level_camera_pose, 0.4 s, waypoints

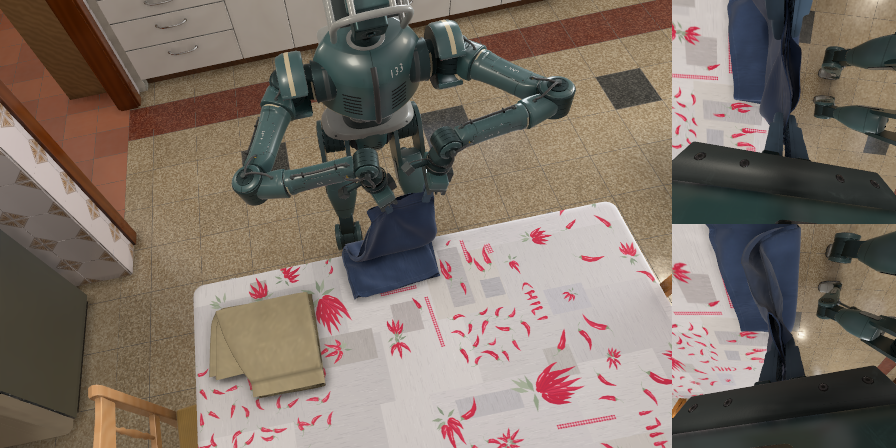R 8 1197 766, 22 98 2, -42 8 90, 7. L 115 1200 796, -20 98 -8, -7 7 100, 5. Base. Camera 1404, -9 85 51, 99 11 0
R502799442522598502458508590007 L529800449480598492493507600005 B500500500

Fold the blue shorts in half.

R499801451522597499458511590005 L526801459480597488494511599000
